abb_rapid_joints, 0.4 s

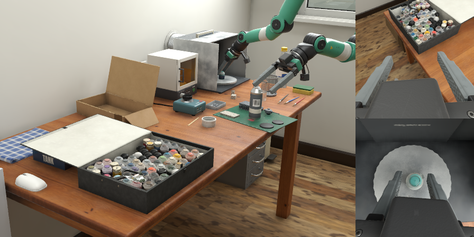R joints 77 18 57 8 -41 -13, 124 -660 73, 21 -52 -83, -93 -37 0, 44. L joints 0 12 95 0 -49 0, 535 200 262, 84 0 -54, 0 -100 0, 80. Torso joints 472. Base. Camera 1509 1367 686, -45 -82 -34, -88 48 2
T_ROB_R: MoveAbsJ [77.5,18.0,56.5,7.7,-41.3,-13.2], vmax, fine, tool0;
T_ROB_R: g_MoveTo 44.1;
T_ROB_L: MoveAbsJ [0.0,11.9,94.6,0.0,-49.3,0.0], vmax, fine, tool0;
T_ROB_L: g_MoveTo 80.0;
Set_torso [472.3];
Set_base [0.0,0.0,0.0];

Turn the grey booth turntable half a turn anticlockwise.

T_ROB_R: MoveAbsJ [77.3,14.1,66.6,6.7,-47.2,-11.8], vmax, fine, tool0;
T_ROB_R: g_MoveTo 44.3;
Set_base [0.2,0.2,0.0];
